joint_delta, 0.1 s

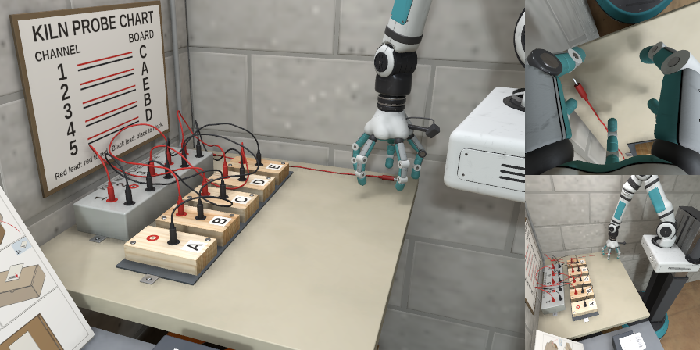R joints 31 30 134 0 16 -60, 371 -183 42, 0 0 -100, 87 49 0, 118, tips 0 -67 147, 64 -21 146, 40 54 147, -40 54 147, -64 -21 147. Torso joints 767. Base. Camera 34 858 468, 50 -78 -38, -84 -54 0

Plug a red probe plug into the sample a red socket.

R506521490500489494501t500501500i500500500m500500500r500499500l500500500 B500500500
